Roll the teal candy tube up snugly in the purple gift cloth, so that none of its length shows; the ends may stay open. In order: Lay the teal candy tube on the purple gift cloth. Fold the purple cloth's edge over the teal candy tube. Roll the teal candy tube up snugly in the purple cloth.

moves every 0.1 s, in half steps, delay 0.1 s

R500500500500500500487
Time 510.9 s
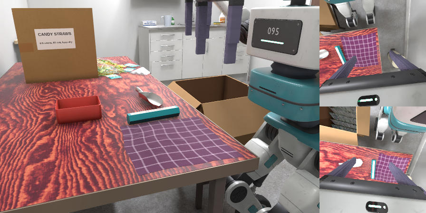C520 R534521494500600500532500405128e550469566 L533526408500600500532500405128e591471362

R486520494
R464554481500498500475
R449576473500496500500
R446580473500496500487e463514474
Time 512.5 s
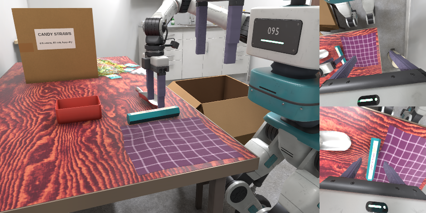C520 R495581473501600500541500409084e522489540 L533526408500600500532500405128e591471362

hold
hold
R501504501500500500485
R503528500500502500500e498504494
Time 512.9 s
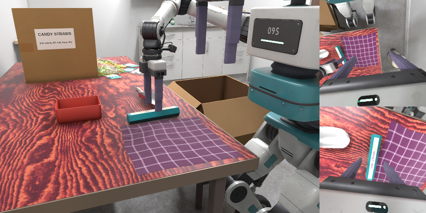C520 R494582472500600500541500409084e521490538 L533526408500600500532500405128e591471362

R503550500500504500468
R503552500500504500500
R501540499
R503522500e494520502
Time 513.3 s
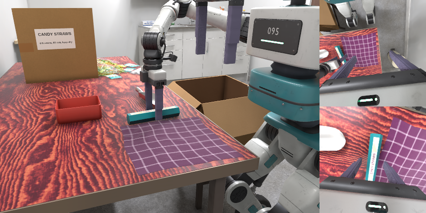C520 R494591472500600500539500408084e520493536 L533526408500600500532500405128e591471362

R500506500e498510504
hold
hold
hold
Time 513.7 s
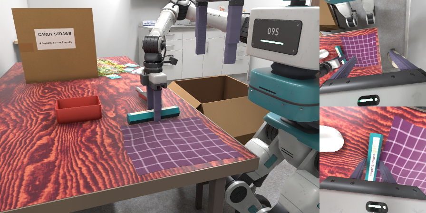C520 R494593472500600500539500408052e519496536 L533526408500600500532500405128e591471362

hold
R500500500500500500495
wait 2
R500500500500500500495
hold
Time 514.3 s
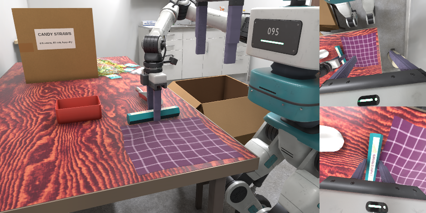C520 R494593472500600500539500408043e519495536 L533526408500600500532500405128e591471362

R500500500500500500495
hold
R500500500500500500495
R501484499500502500500 L503508497500494500500
R502454496500506500504 L510524494500480500500
R503436492500512500500 L516534488500472500500
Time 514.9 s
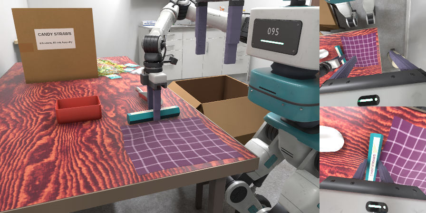C520 R494592472500600500539500408041e520495537 L533526408500600500533500406128e591471361

R506442486500518500500 L518536487500470500500
R511460479500524500500 L516536488500468500500
R513476472500530500500 L515538487500468500500
R513486470500534500500 L515538487500470500500e516502485
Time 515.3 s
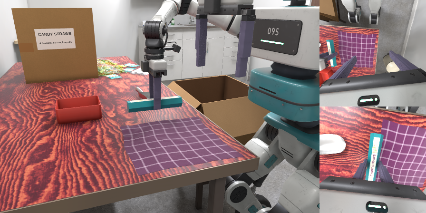C520 R496580469500600500526500404041e521490536 L536534405500600500554500416128e594473357

R513490470500538500500 L516536488500470500500
R516492470500538500500 L516534488500470500500
R516492470500538500500e505482469 L516536488500470500500
R515492468499538499500 L516538488500470500500
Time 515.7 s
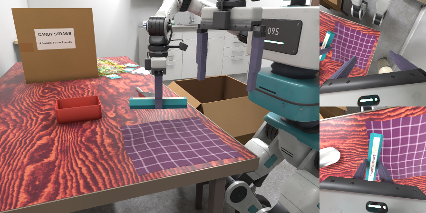C520 R499578463500600500499500400041e522487530 L540542402500600500572500430128e597474354

R515494468499538499500 L516536488500470500500
R515496468500536500500 L515536490500470500500
R515498468500536500500 L516536488500468500500
R515500468500538500500 L516538488500468500500e512504489
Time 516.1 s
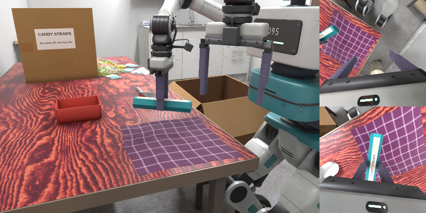C520 R502576456500600500471500404041e523484524 L543550400500600500586500449128e600476351

R515502468499538501500 L516536488500470500500e513504491
R515504468499538501500 L516536488500470500500e512506489
R516506470500538500500 L515536487500470500500e511508488
R513508470500538500500 L515536487500470500500e509508489
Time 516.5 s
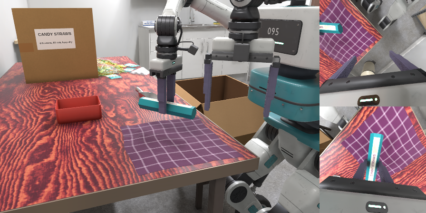C520 R506577449500600500445500417041e524482517 L547558397500600500596500471128e602477349

R513510470500538500500 L516538488500470500500e510508491
R516512470499538499500 L516538488500470500500e508514488
R516512470500536500500 L516536488500470500500e507526481
R515514468500536500500 L516536488500470500500e507528481
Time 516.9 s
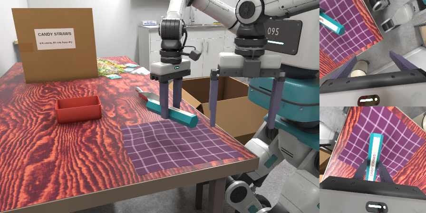C520 R509579442500600500423500436041e525482509 L550567395500600500600500493128e604479347

R515514468499538501500 L516536488500470500500e508526482
R515514468499538501500 L515536490500470500500e507532481
R516512470500538500500 L516536488500470500500e507532481
R511510477500530500500 L512528489500476500500
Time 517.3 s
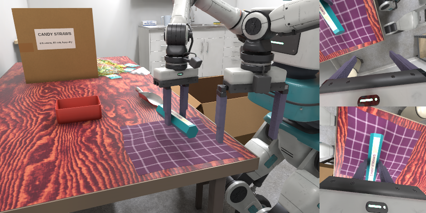C520 R512582436500600500408500460041e527482502 L554575392500600500599500516128e606486342

R506504489 L504514496
L503504500500498500500
hold
L500498500
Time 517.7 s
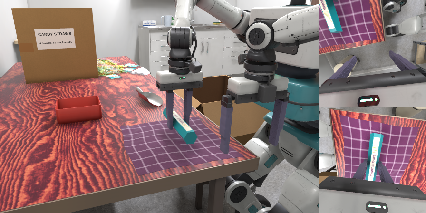C520 R514584432500600500404500473041e528482498 L555578391500600500596500527128e606488341

hold
hold
L499498499
hold
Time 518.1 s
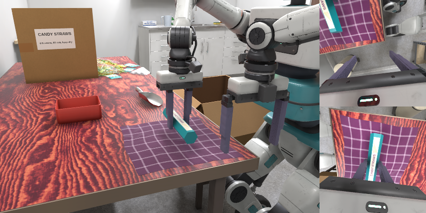C520 R514584432500600500404500472041e528482498 L555578391500600500596500527128e607488341

hold
hold
R499522501
R500542503
R501544501500498500500e486532496
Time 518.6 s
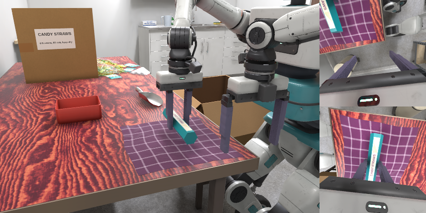C520 R514585433500600500404500472041e528483498 L555578391500600500596500527128e607488341

R501530501500498500523e487528501
R500516500
R500504500
hold
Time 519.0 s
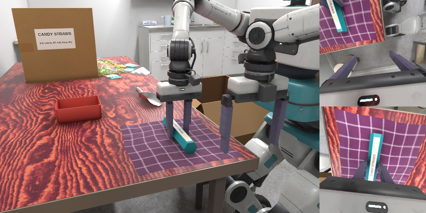C520 R514592433500600500404500471047e525488497 L555578391500600500596500527128e607489341

hold
hold
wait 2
R501464501 L496512522500498500460
R505432509 L490522543500498500460
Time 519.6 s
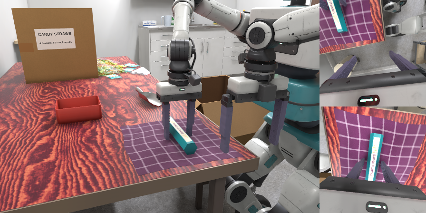C520 R514592433500600500404500471064e525488498 L555578391500600500596500527128e607489341

R517436531 L488526553500500500460
R529460554 L490524552500500500460
R541482576 L490524552500498500460e448494532
R548498591501500499490 L488524550501498501460e451494535
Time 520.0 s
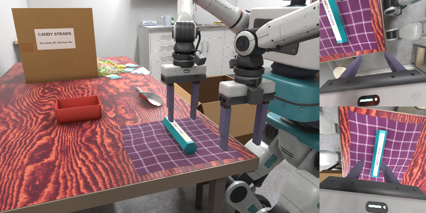C520 R518580441499600499404499471064e527479506 L553584402500600499596500528088e596488346

R550514592 L488524550501500501460
R550526589501500499468e503488567 L491522548500500500469
R550540587e487518570 L494512529
R543546579e477542571 L497504511
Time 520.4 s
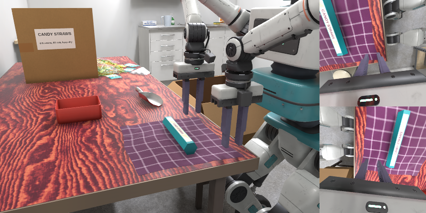C520 R529584461500600500404499471032e529473522 L551589413500600499596500528032e584487354

R526532547e483534544
R509510516e494514514
hold
hold
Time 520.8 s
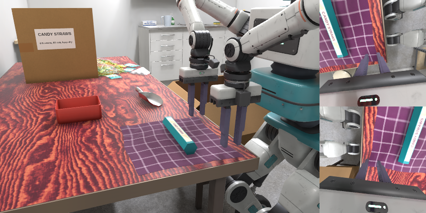C520 R534589470500600500404500471032e526479532 L550589413500600500596500529032e583488355

hold
hold
L501500499
hold
hold
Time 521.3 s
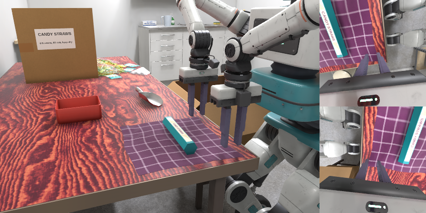C520 R534589470500600500404500471032e526479531 L550589413500600500596500529032e583488355

hold
R500502500 L500502500
R503506500e494510502 L503506500
R503510500e491518505 L506510500
R503510500e490520506 L507510502
R503510500e491516505 L505510503
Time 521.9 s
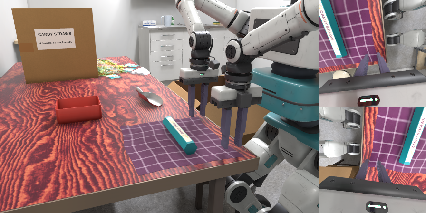C520 R534590470500600500404500471032e524481532 L551590413500600500596500529032e583488355

R503510500 L505510503
R501510501 L504510502
R501510501 L503510500
R500510500 L501512499
